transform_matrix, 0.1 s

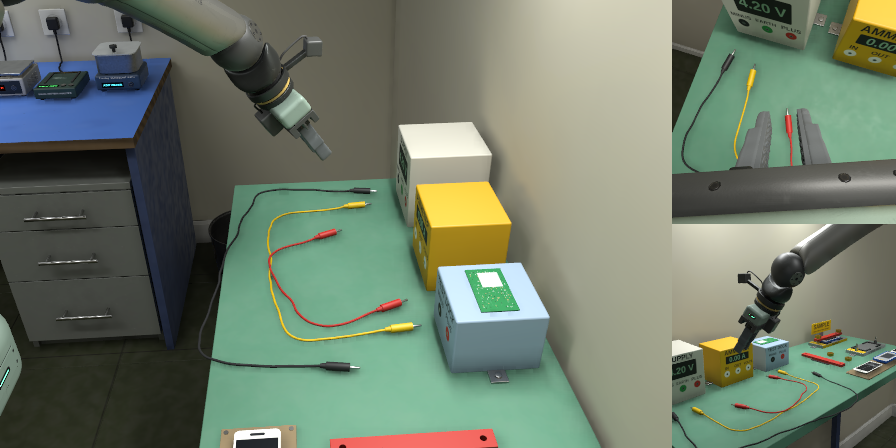R 545 471 176, 50 21 -84, 38 -92 0, 23. Base. Camera 517 -471 624, 5 84 -53, 100 -7 -1
matrix: 0.774 0.385 0.503 0.545 0.323 -0.923 0.209 0.471 0.545 0.001 -0.839 0.176; gripper: 0.023
base: 0.000 0.000 0.000

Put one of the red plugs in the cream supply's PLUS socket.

matrix: 0.774 0.384 0.503 0.545 0.323 -0.923 0.209 0.470 0.545 0.001 -0.838 0.161
